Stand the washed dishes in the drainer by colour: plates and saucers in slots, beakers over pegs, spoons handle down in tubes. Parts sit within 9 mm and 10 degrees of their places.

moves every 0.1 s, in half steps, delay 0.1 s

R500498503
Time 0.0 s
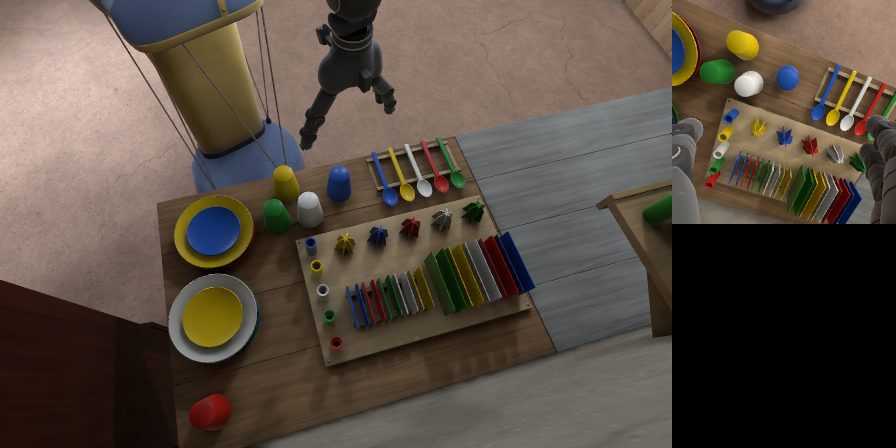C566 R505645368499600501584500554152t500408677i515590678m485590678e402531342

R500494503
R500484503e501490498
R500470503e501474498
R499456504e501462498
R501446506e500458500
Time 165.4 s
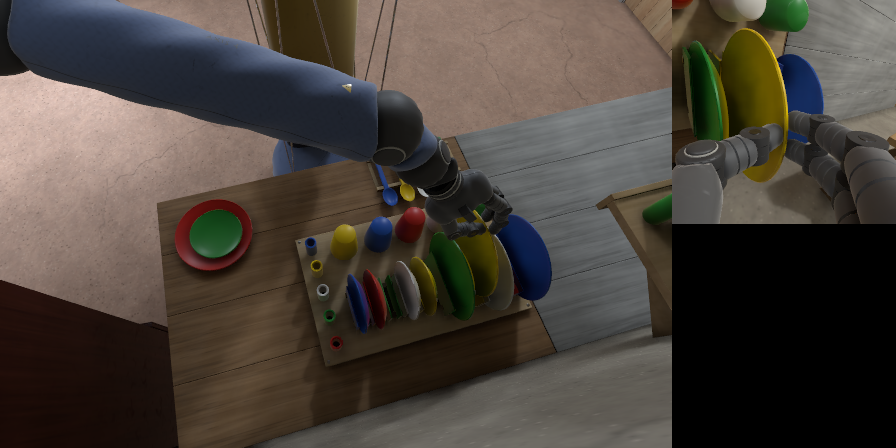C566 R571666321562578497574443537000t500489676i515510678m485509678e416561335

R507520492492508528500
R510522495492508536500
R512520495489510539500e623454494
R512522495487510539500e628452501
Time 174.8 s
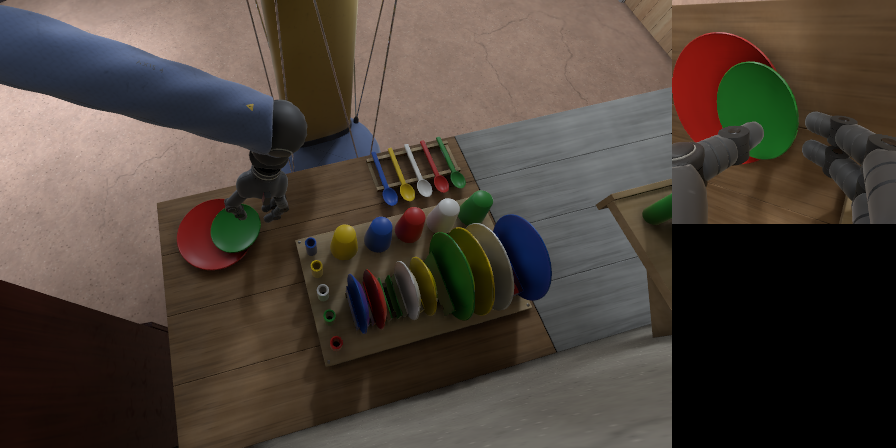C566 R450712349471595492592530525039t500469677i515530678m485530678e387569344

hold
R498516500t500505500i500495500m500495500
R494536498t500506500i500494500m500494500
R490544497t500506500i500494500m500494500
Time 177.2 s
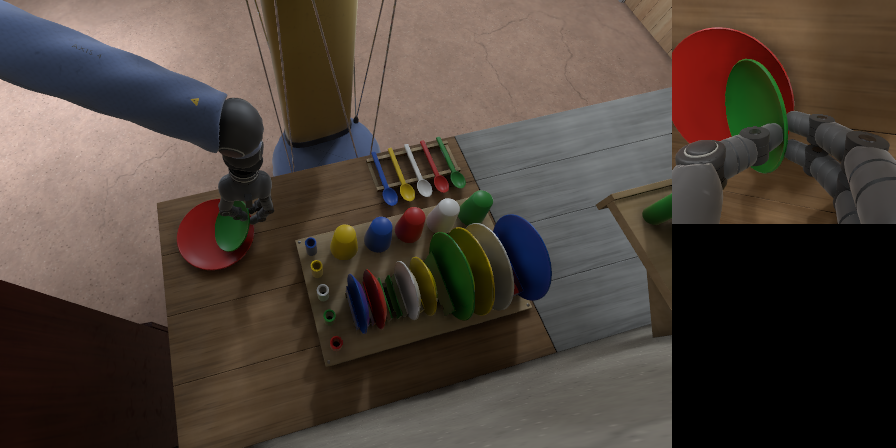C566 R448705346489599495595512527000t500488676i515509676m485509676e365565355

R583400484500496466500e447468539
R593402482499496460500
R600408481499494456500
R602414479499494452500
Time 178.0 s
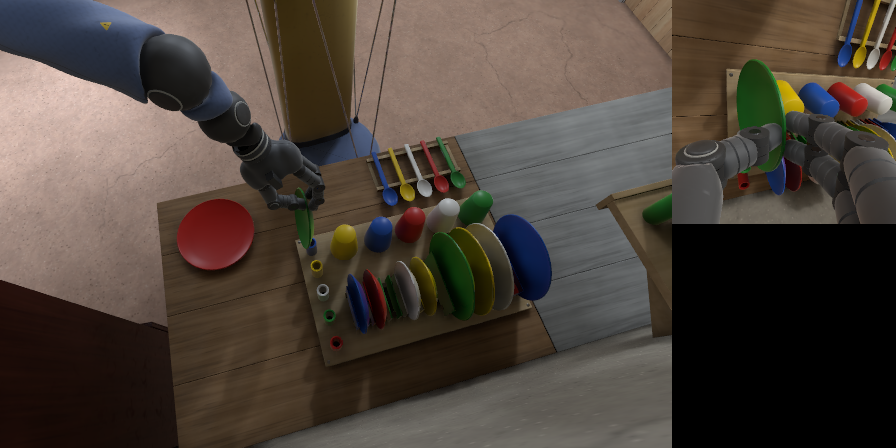C566 R491668336547588495584457533000t500488676i515509677m485509677e350560367

R621448460498496470500e536508470
R623462454499498480500e563502450
R618488444e586506438
R604518439e586518440
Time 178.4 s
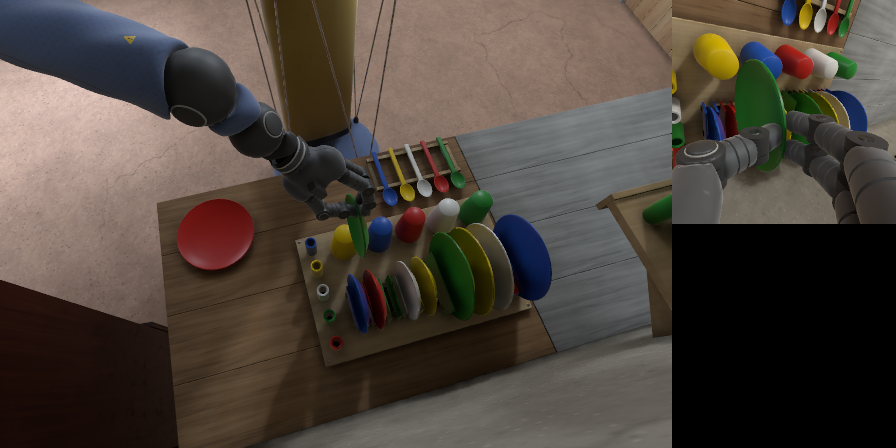C566 R516661326559581496576446535000t500488676i515509677m485509677e363561357

R570536449e569520456
R534542466e538522476
R509524485
hold
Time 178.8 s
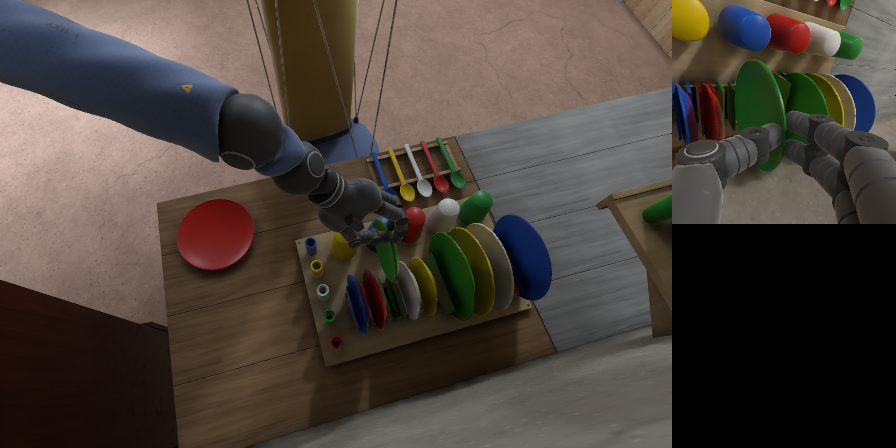C566 R526667318560580496576445535000t500488676i515509677m485509677e374563350

R502502504
hold
hold
Rt500514494i500494498m500494498
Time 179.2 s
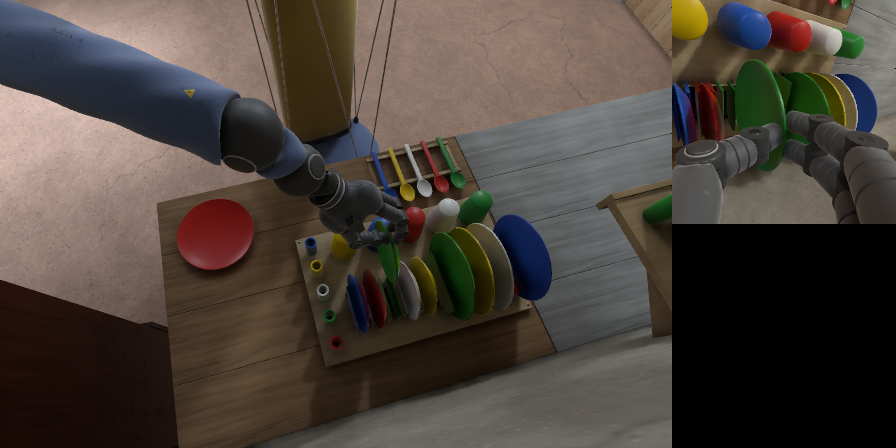C566 R526668318560580496576445535000t500488676i515509677m485509677e374564350

R503510492500500498500t500512494i500495498m500495498
R510532473t500511495i500496499m500496499
R517550459500500498500t500510495
R519554453500500498500i500496499m500497499
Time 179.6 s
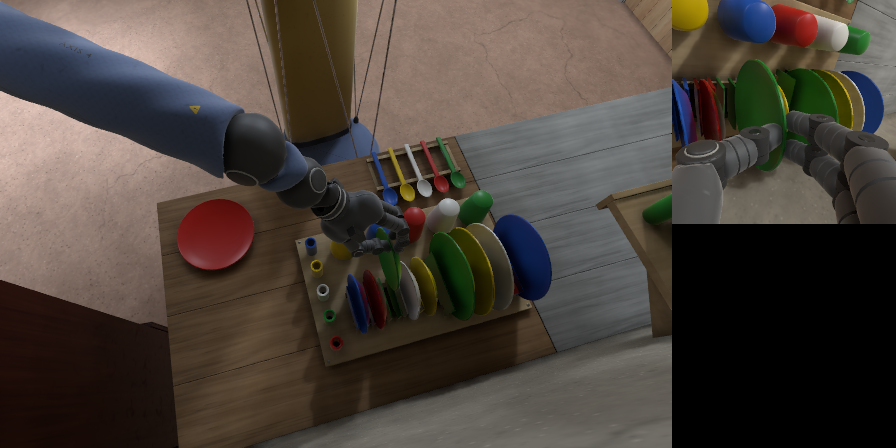C566 R528674313561579496575444535000t500488676i515510677m485509677e377568348

R515550461e529528486
R510540475t500509496e521524491
R505530486i500496499e510520497
R501524492498502498500e508516497
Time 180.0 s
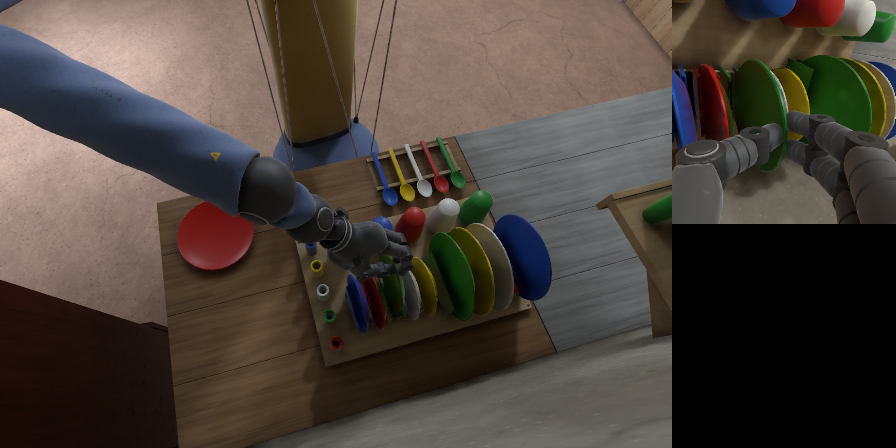C566 R530683306561579497575444535000t500489676i515510677m485510677e382573346

R498522494498502504500e512510495
R501512492495504512500e527498488
R506510494493506522500e550480477
R510512499492508532500e570474471
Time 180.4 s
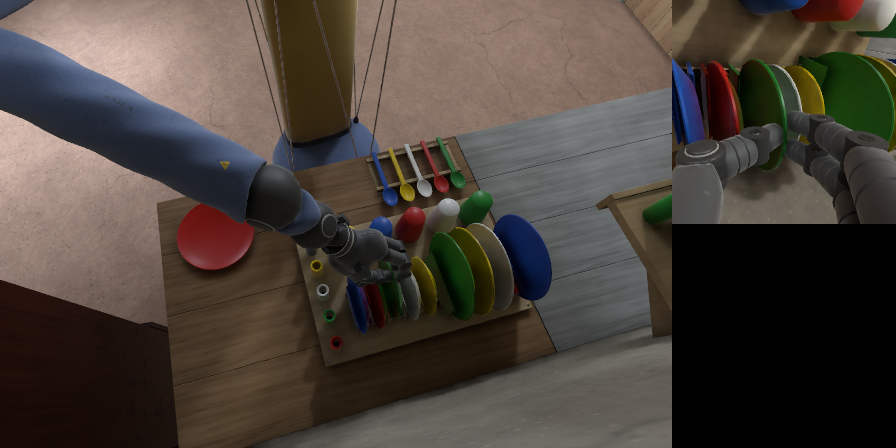C566 R530688304555583493580450535000t500489676i515510678m485510677e387572344

R510510501491508538500
R510506499489510537500
R508514501489510537500e608468467
R510512499489510537500e620468470
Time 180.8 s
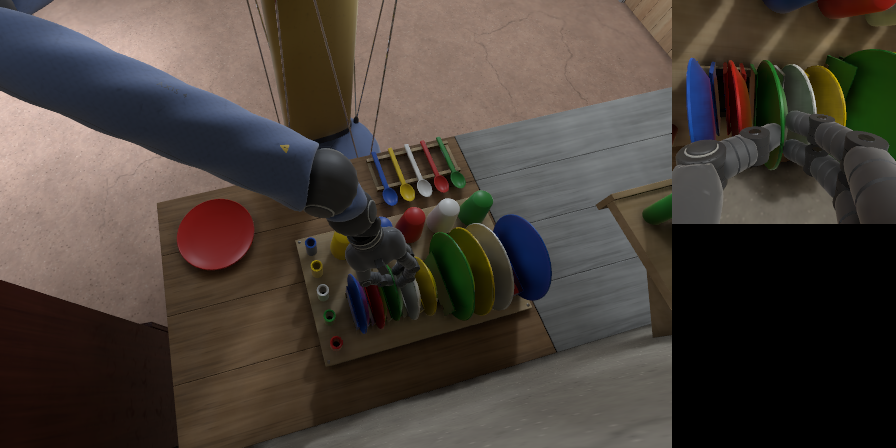C566 R531691303532593484591474531000t500488676i515510678m485510677e406565337

R510510499492508532500
R508506499495504520500
R502504500497502510500
hold
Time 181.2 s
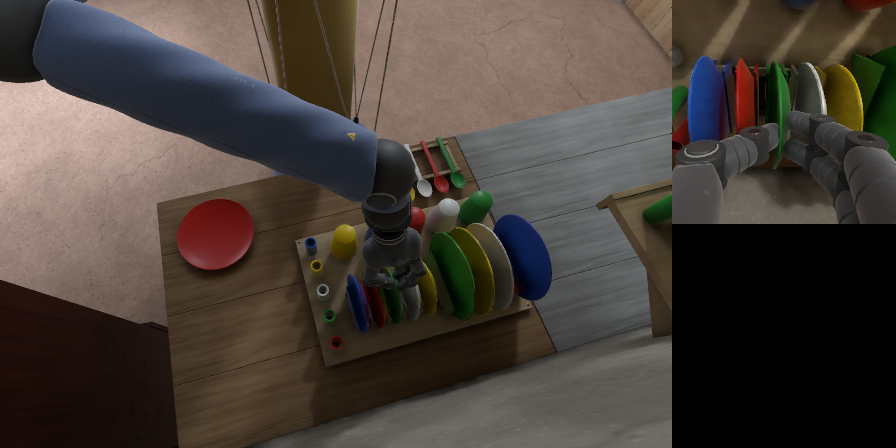C566 R532693302517596480595489529000t500488676i515510678m485510677e419562334

hold
hold
hold
hold
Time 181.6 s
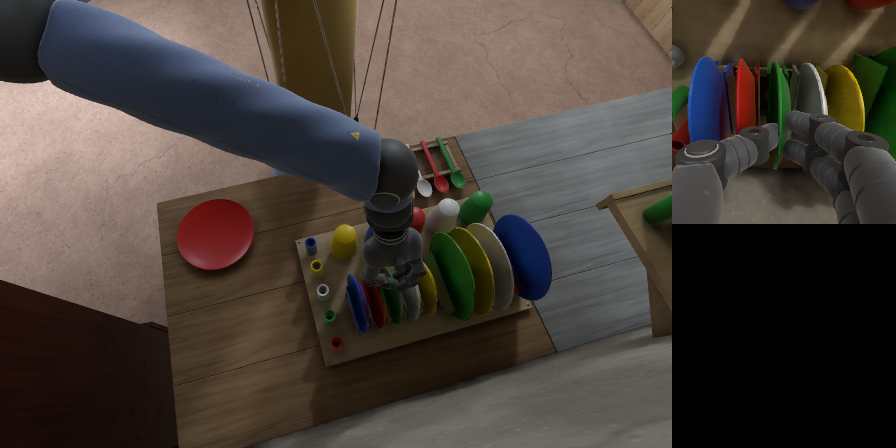C566 R532693302517596479595490529000t500488676i515510678m485510677e420562334

Rt500507497i500497499m500498500
Rt500503499i500499500m500499500
Rt500499500i500501500m500501500
Rt500498500i500502500m500502500
Rt500497500i500504500m500504500
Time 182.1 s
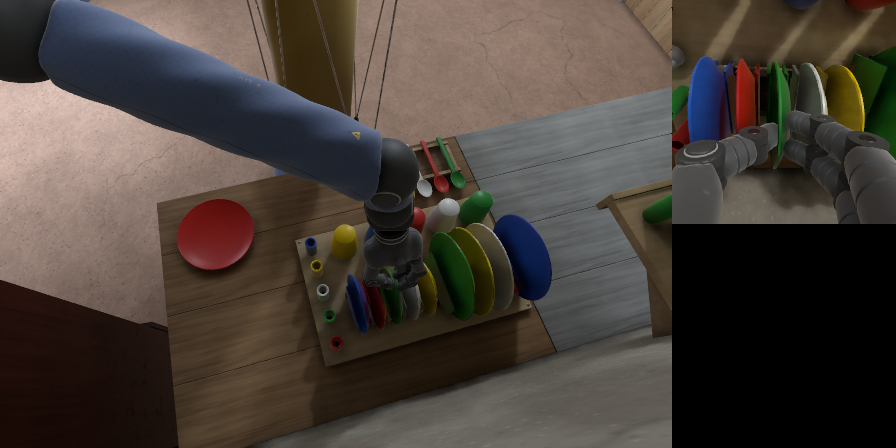C566 R532693302517596479595490529003t500486677i515511678m485511677e420562334

Rt500496499i500505500m500505500
Rt500489499i500512500m500512500
Rt500485499i500519500m500516500
Rt500488500i500521500
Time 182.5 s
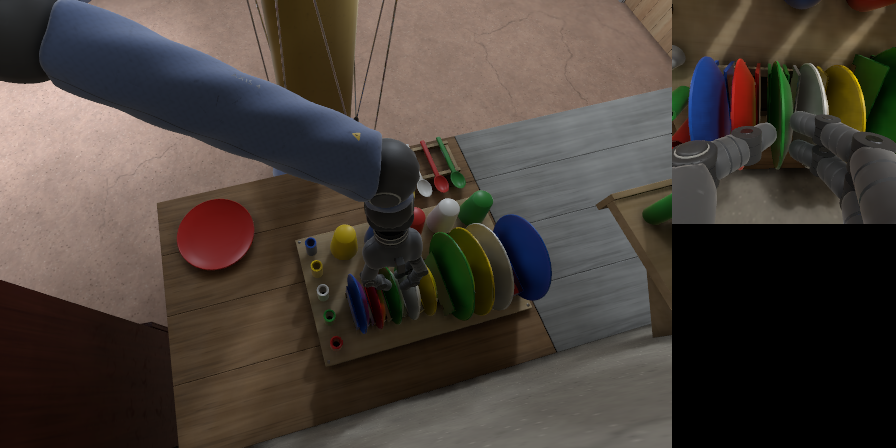C566 R531694302516596479595490529020t500476676i515518676m485519677e420562334

Ri500521501m500513501
Ri500519502m500512502
Ri500518503m500511502
R510498505i500517503m500510502
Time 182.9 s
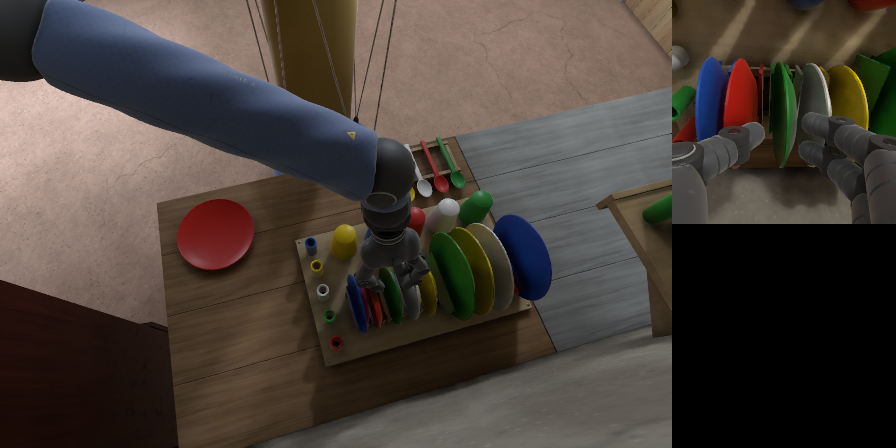C566 R530693301517596480595489529035t500469676i515527675m485527677e419562334

R505478508i500517504m500510502
R499454516i500517504m500510502
R476434528i500514504m500507502e467462508
R447432539500500504500i500501501m500497500e443454514
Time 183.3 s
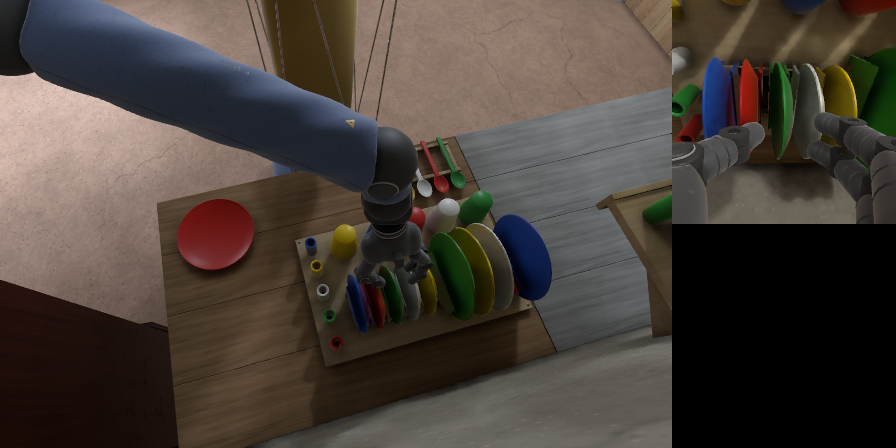C566 R529685304517596479595490529048t500469676i515543679m485537679e416557335

R415458548502500506500i500490499m500494499e425470519
R396492555505502508500i500487498m500493499e420492521
R388514557507502513500e431500519
R392522557509500515500e435504520
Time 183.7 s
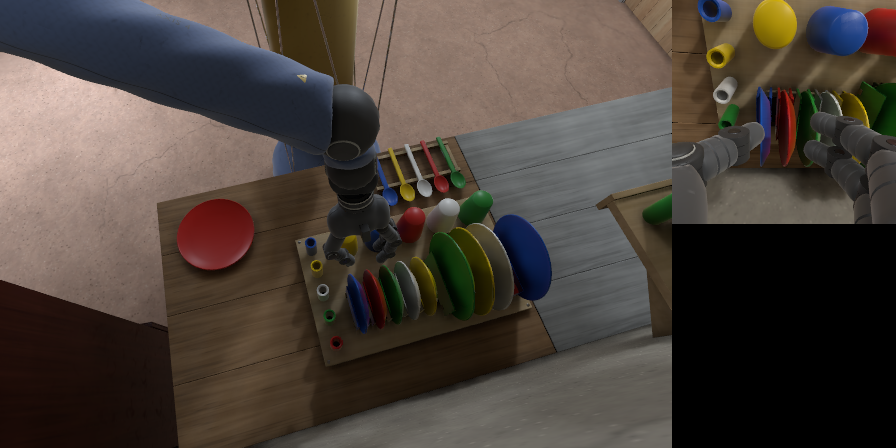C566 R508682315511598481596494528039t500469676i515532678m485530678e400552340

R394528557509500515500i500498500e441506520
R394532559509502517500e447510518
R392532559509502517500i500499500e451510519
R394534557511502517500
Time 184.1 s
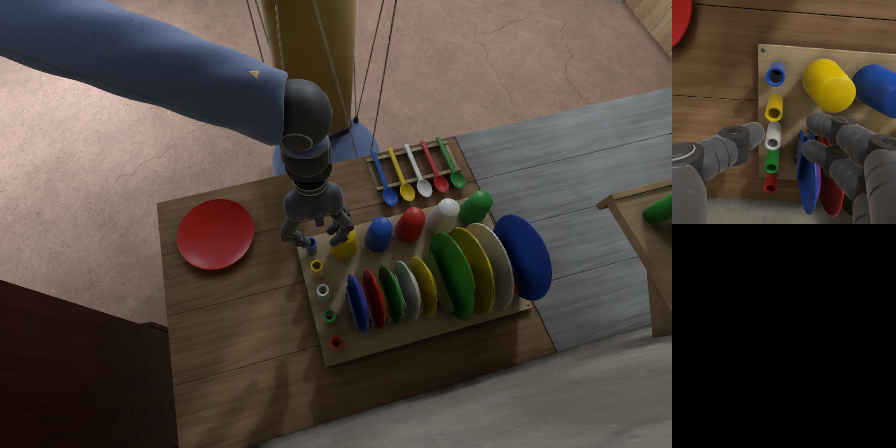C566 R485688326501599487596502527038t500469676i515530678m485530678e388553344

R392540555511502517500
R394542555509502517500
R396544555507500515500e452522523
R400546551507500513500e450520525
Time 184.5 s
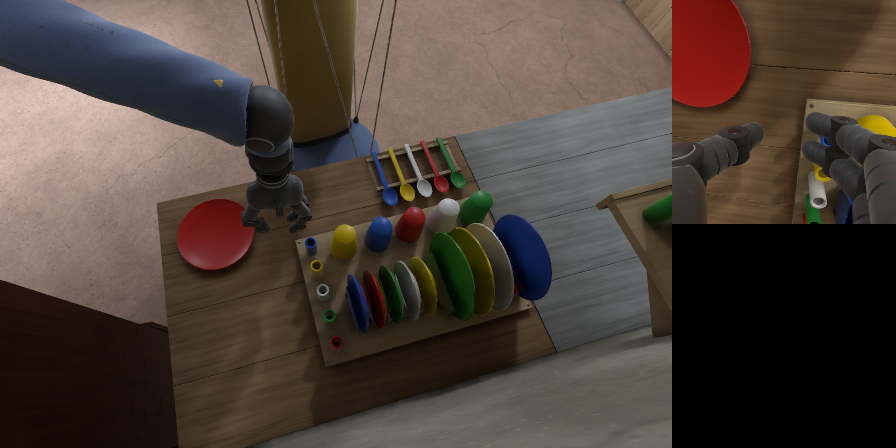C566 R462698337491599493596511527038t500469676i515530678m485530678e377558349

R403550548505502510500e442532530
R413550544e427556539
R436548532502500504500
R459538517
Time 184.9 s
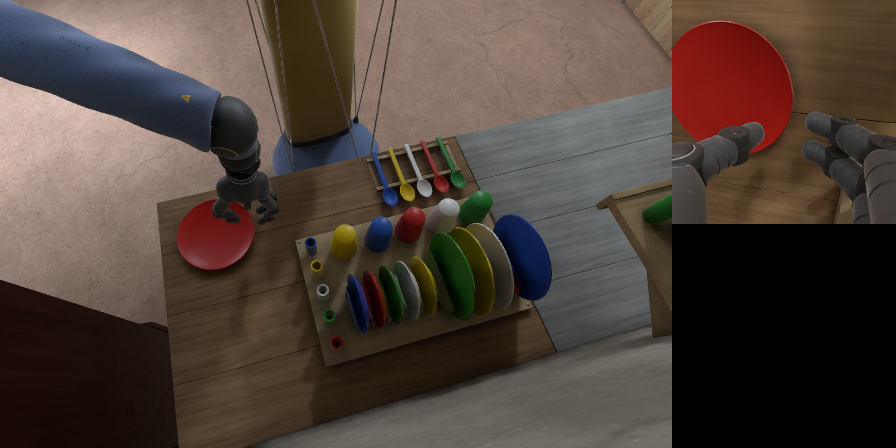C566 R444709346486599496595515526038t500469676i515530678m485530678e364566356

R486518505
hold
hold
hold
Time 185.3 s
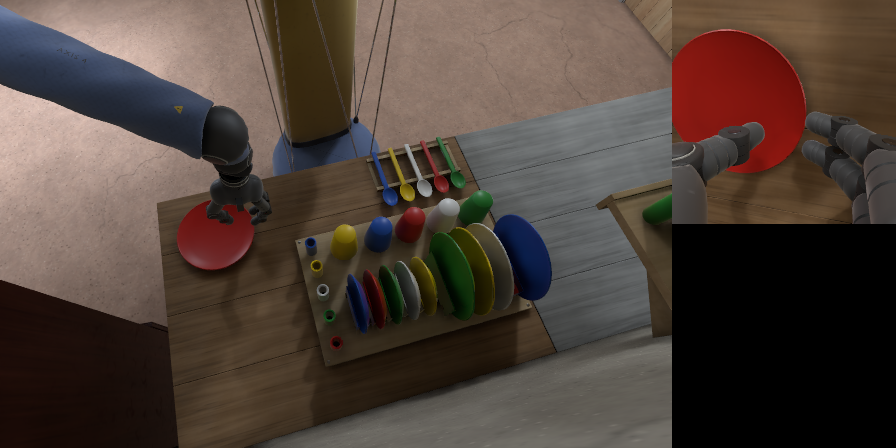C566 R442712346485599496595515527038t500469676i515530678m485530678e363568356

R512516507t500504500i500496500m500496500
R523538512i500495500m500495500
R523552512t500504500i500495500m500495500e519548489
R516554507498500500500t500504500i500495500m500495500e504562502
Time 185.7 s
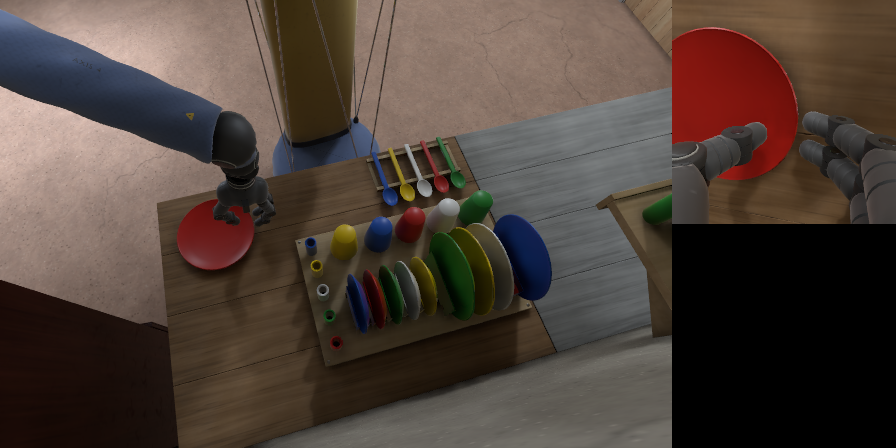C566 R445719348485599497595515527030t500473676i515526678m485525678e368573354

R500546504t500504500i500495500m500495500e491554511
R492534501t500504500i500495500m500495500e487532511
R492516499t500504500i500495500m500495500
Rt500504501i500497501m500496501
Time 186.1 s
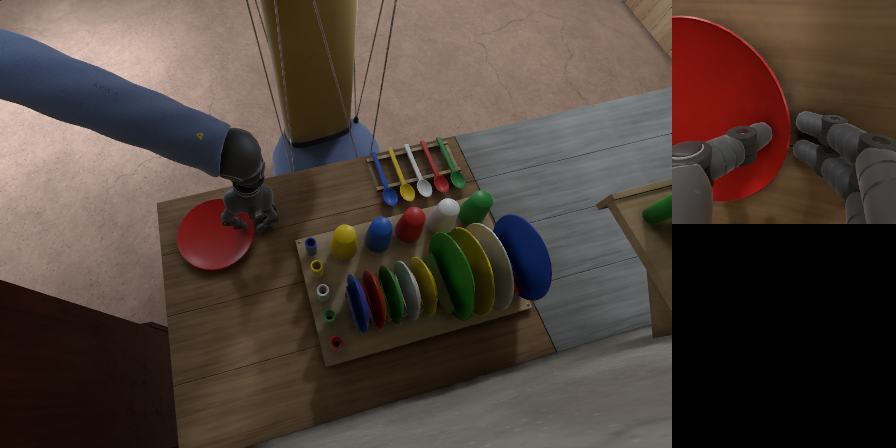C566 R445726348486599496595515527019t500478676i515519677m485519677e367580355

Rt500504501i500497501m500496501
R496506502t500505500i500497501m500496501
Rt500500499i500497501m500496501
Rt500499500i500497501m500500501
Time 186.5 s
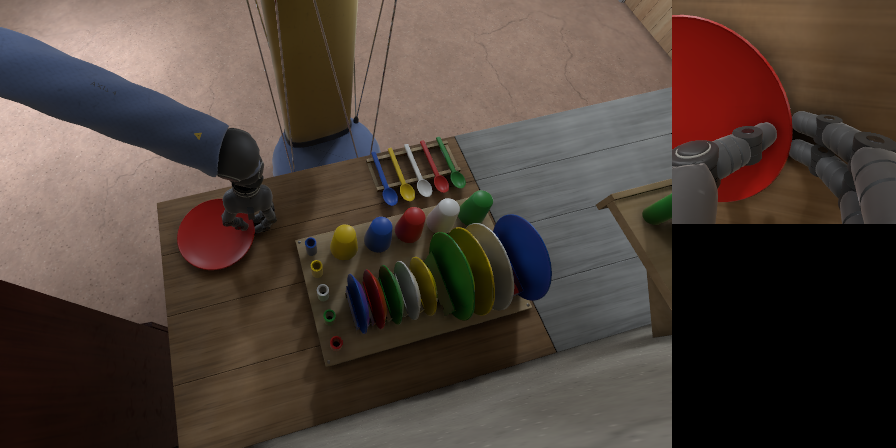C566 R445726348486599496595515527011t500481677i515516678m485515678e366580355

Ri500496501m500501500
Ri500496501
Rt500504499i500500499m500498500
Rt500509496i500497498m500493498
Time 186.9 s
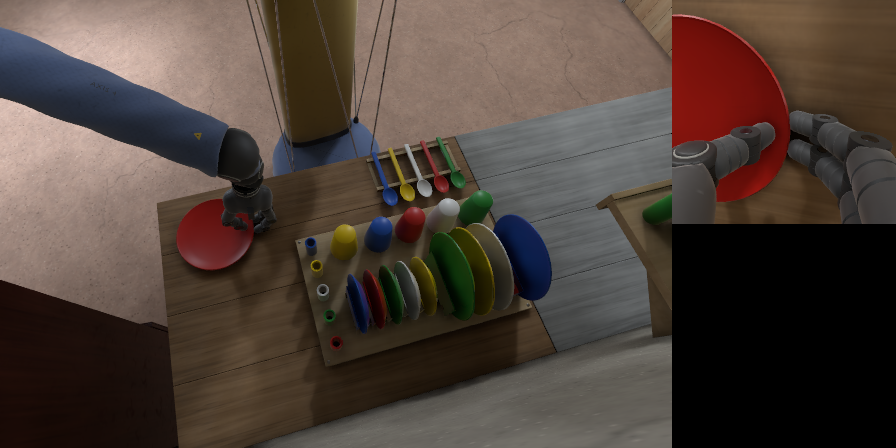C566 R445726348486599496595515527011t500480677i515513678m485514678e366580355

Rt500514494i500494497m500490496
Rt500513495i500491497m500490497
R498500504m500491497
R496482502
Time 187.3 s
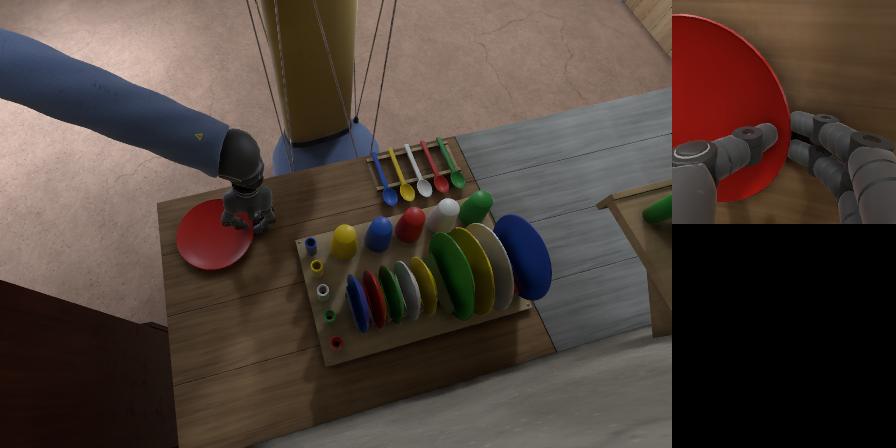C566 R444726348485599496595515526007t500483675i515513677m485512677e367580355

R492460501
R484434499500500498500i500491496m500490496
R474420496500500496500e443458536
R460410491502500494500i500492497e424450551
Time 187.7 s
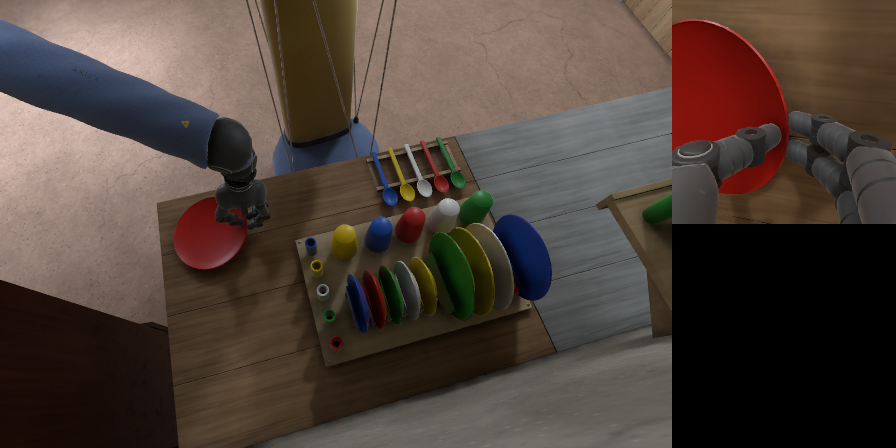C566 R441714347487599496595514527002t500486675i515510676m485510677e359574359

R449406487503500492500e409452568
R435408484505500488500e396464591
R427412481505500484500t500509497m500494498e391472607
R457412489505500484500e414480590
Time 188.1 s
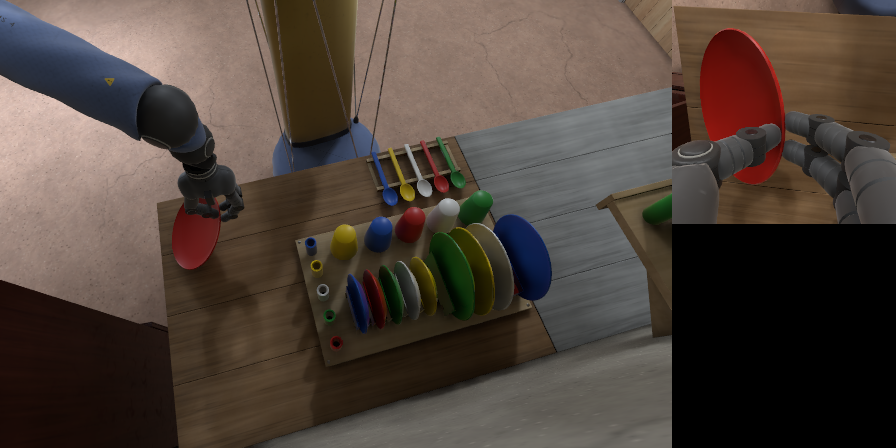C566 R428696343496600498596505527000t500486675i515508675m485508676e339565377

R502406500503500486500e452478555
R555408512501500486500t500510496e489476515
R593418520499498486500i500495499
R613426526499498486500
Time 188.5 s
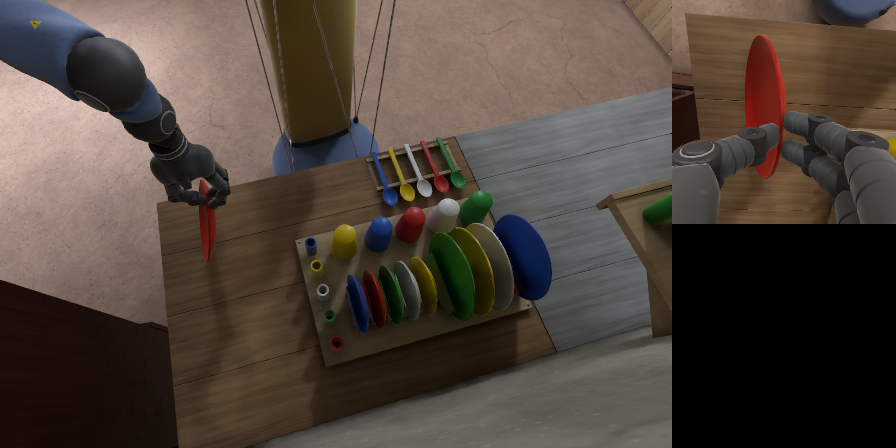C566 R436677345507600499596494527000t500486675i515508676m485507676e334560383

R614434528499498484500
R616436528497498480500i500494498m500494499e528484474
R616438528497498478500e524480476
R618440528497498478500e528484472
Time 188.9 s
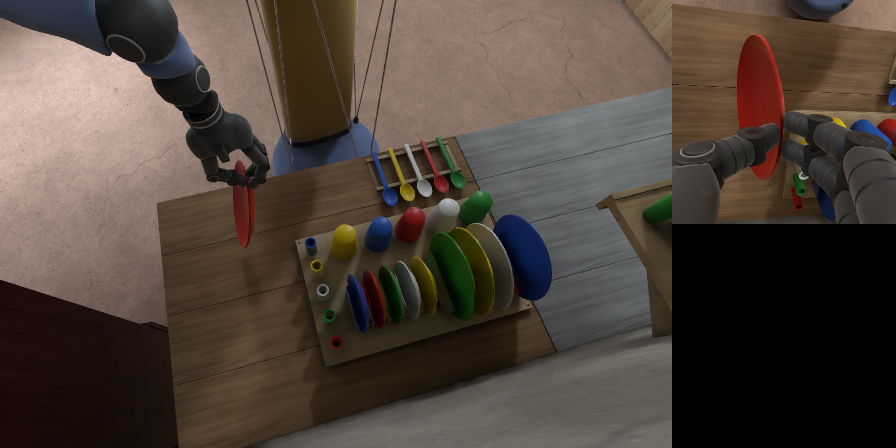C566 R461664350519598497594482529000t500486676i515507676m485507676e341556375

R621442526499498478500t500511495m500494498e534488468
R621446526500496476500e534492472
R623446524498496476500e534492470
R623448522498498476500e540494467
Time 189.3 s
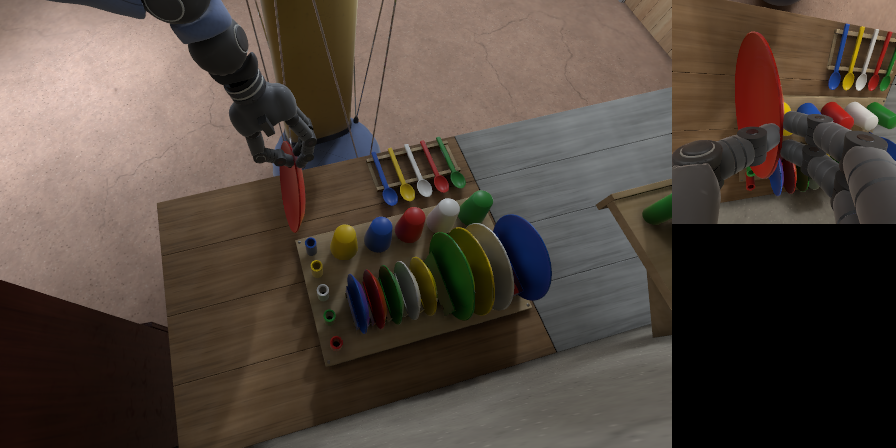C566 R486652355534594497590469531000t500486676i515507676m485507677e351552367

R625450522498498476500e542498465
R625452520498498476500e551502463
R627454520497498478500e555498460
R627456516497498478500e567500458
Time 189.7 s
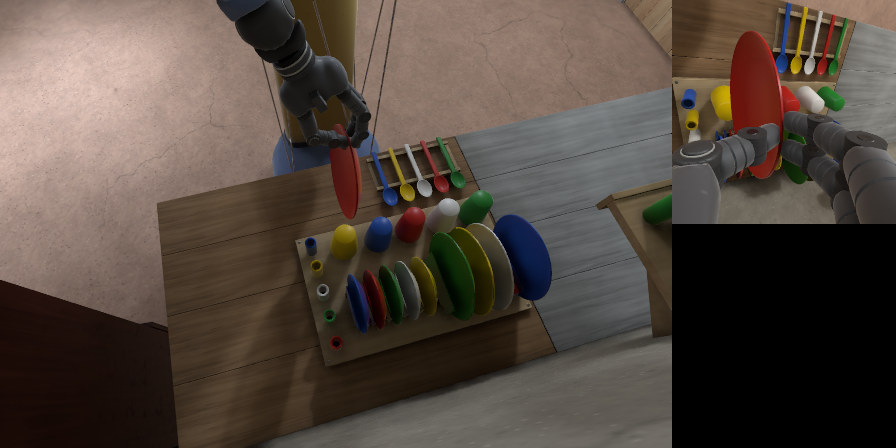C566 R512643359548588496584456533000t500486676i515507676m485507677e365550357

R629458515497498480500e571500457
R631462513497498482500e585504454
R632466511499498484500e591500456
R634470507
